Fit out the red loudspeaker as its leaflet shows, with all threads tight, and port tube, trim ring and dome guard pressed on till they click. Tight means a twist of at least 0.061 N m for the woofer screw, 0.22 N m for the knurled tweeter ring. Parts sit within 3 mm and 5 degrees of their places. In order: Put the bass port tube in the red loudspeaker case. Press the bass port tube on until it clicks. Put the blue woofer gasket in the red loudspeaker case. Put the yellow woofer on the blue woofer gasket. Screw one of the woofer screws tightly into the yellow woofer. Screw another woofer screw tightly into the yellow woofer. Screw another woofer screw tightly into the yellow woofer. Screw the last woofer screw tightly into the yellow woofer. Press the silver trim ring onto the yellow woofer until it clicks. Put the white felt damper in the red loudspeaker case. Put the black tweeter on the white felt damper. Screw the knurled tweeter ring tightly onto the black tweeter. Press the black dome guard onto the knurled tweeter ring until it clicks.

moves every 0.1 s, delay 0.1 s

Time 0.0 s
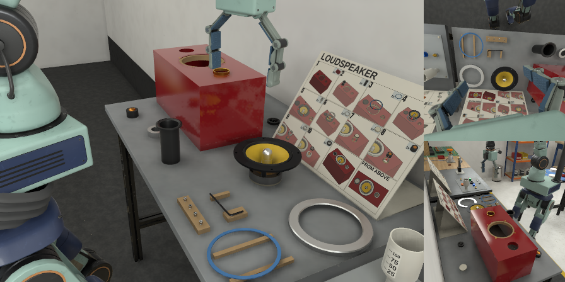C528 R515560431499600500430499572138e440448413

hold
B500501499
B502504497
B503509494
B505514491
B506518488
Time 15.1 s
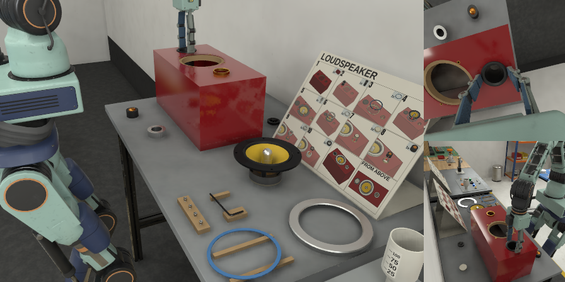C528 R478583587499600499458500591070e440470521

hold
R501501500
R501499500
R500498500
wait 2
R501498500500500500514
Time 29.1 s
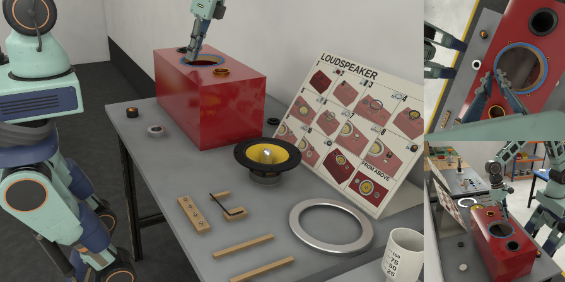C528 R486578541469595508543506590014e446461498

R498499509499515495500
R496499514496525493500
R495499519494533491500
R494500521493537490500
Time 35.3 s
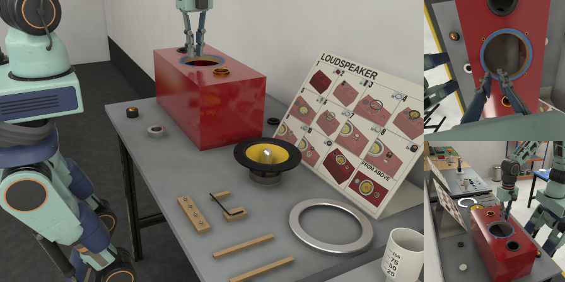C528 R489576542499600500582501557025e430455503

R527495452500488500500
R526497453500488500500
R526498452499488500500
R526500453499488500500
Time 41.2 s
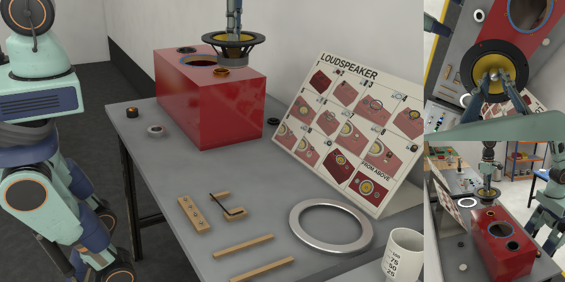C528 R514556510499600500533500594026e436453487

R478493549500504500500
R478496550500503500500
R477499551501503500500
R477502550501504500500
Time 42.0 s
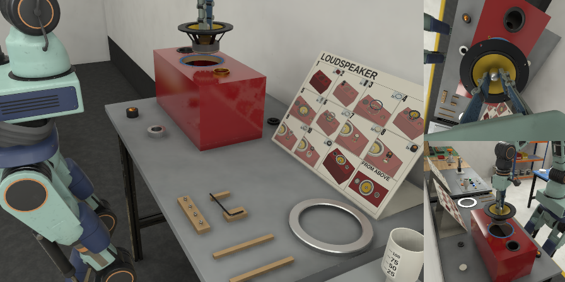C528 R495560553499600500544500590026e433455501

R497536505
R500528498
R500517497
R500505499
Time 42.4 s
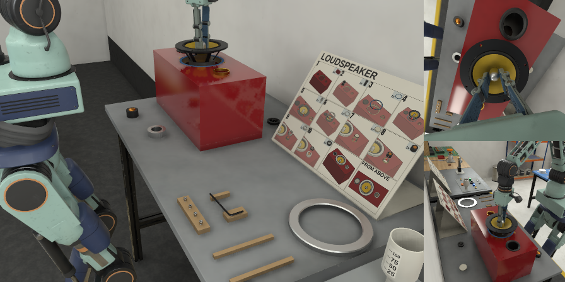C528 R492576558499600500545501589026e437460507

hold
hold
hold
hold
hold
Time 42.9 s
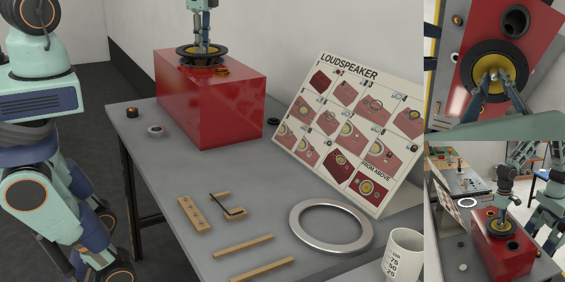C528 R492578557499600500545501589026e438461508

R499495499
R499495498
hold
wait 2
R499504498
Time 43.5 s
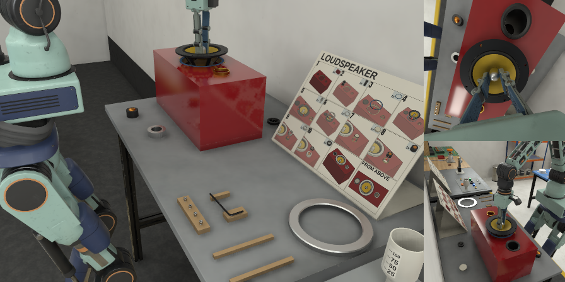C528 R492578557499600500545501589026e438460507

R499511497500500501500
R499512497
R500507500
R499504500
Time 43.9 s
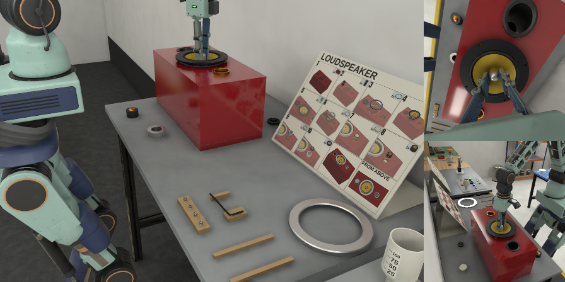C528 R492583556498600500545501589026e440462508

R499501500
R500499499
R499501499500500500519
hold
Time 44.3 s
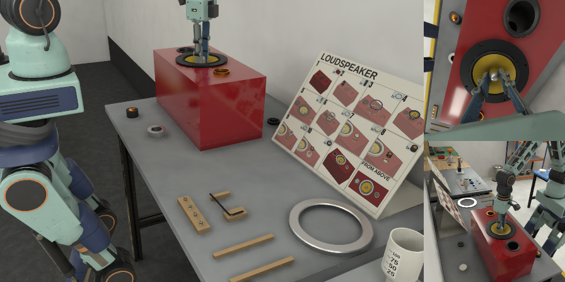C528 R492585556499600500545501589026e441463509

hold
hold
hold
hold
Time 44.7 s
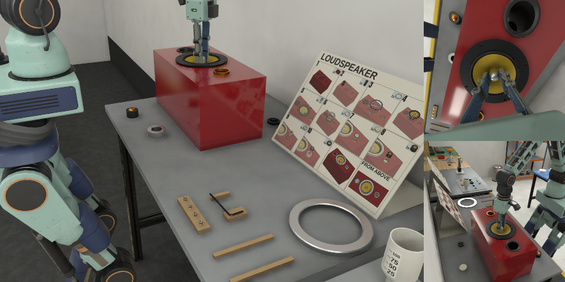C528 R492585556499600500545501589030e441463509

R500500500
hold
R500499500
R500493500
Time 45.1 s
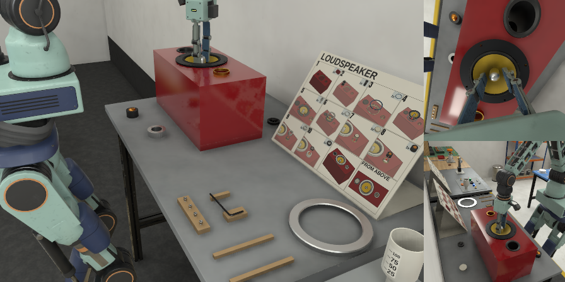C528 R492585556499600500545501589045e441463509

R500486500
R500481500
R500480500
R500488500
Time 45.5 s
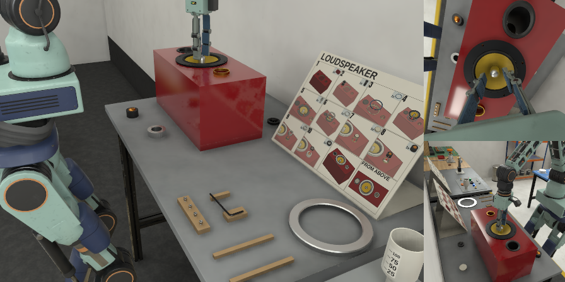C528 R492579556499600500545501589046e439461508

hold
hold
R500500500
hold
R500498495500499500473
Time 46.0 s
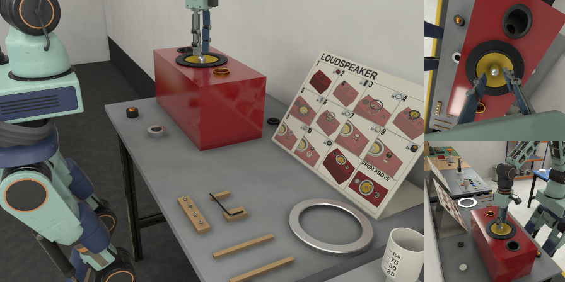C528 R492577556499600500545501589046e438460507

R500495487500496500500
R501494474500491500500
R501494460500486500500
R501495451500484500500
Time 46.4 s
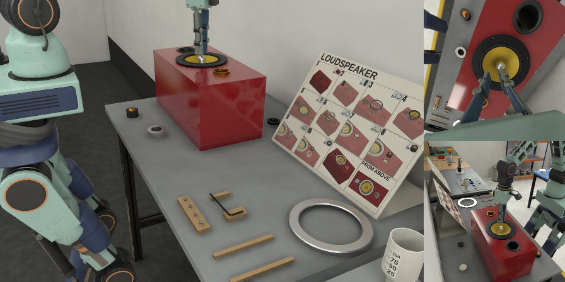C528 R492575548499600500536501593019e436458503

R500496448500483500500
R500498447499482500500
R501499446499482500500
R501501446499482500500
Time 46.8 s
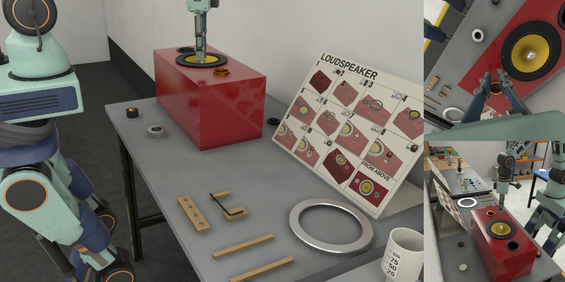C528 R492574525500600500511500599018e432453492

R501502446499482500500
R501502447499482500500
R501503447499482501500
R501504446499482500500
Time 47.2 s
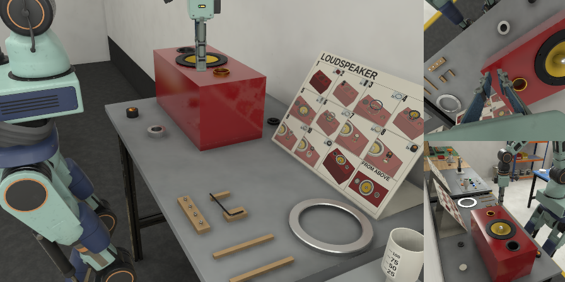C528 R493575502500600500484500599018e428450483

R501505446499482500500
R500506447499482500500
R500508447499482500500
R501509446499481500500
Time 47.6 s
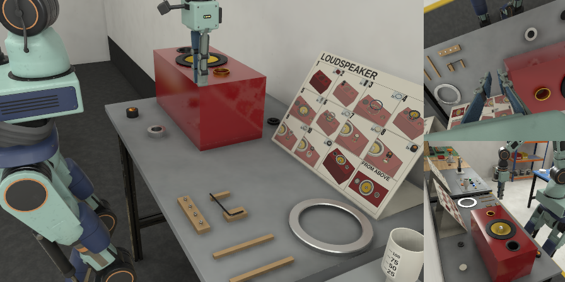C528 R493577479500600500458500591018e427449476

R501510448499482500500
R501512448499482500500
R500514449499482500500
R500516448499482500500
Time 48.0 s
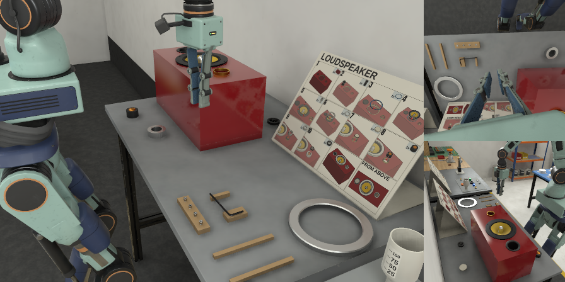C528 R494582456500600500435500576018e431451469

R501518450499482500500
R501521450499481501500
R501524452499482500500
R500528455499482500500
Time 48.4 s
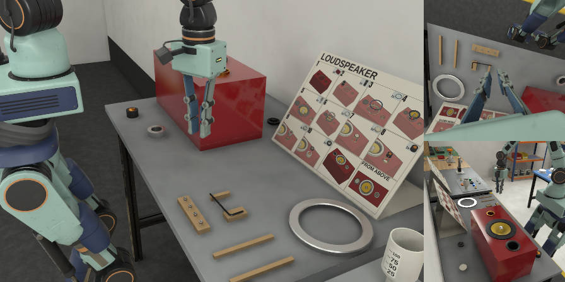C528 R494591435499600500417499555019e439455459

R500532457499482500500
R501537462499482500500
R501541468500482500500
R500543476500482500500
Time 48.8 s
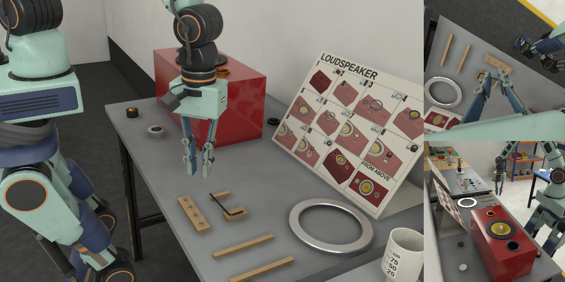C528 R494605417499600500405499531018e447464445

R500542485499484499500
R500536493499488499500
R500527498499493499500
R500515499
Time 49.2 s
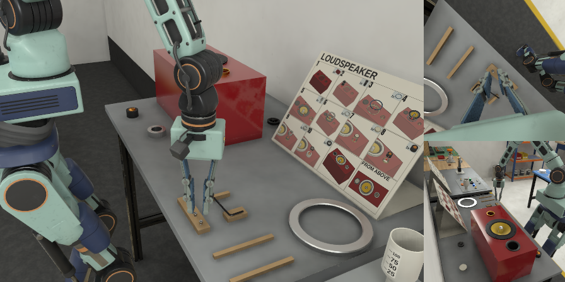C528 R494622411499600501401499510018e454476433

R500505500
R500501501500500500500
hold
hold
hold
